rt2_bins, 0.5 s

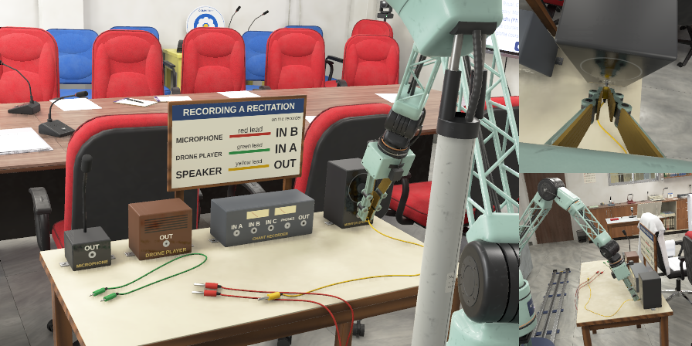R 867 -308 64, 37 0 -93, 1 -100 0, 13. Base. Camera -740 888 780, 85 -44 -29, -44 -90 5

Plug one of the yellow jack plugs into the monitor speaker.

0 140 128 128 128 128 128 255 128 128 128
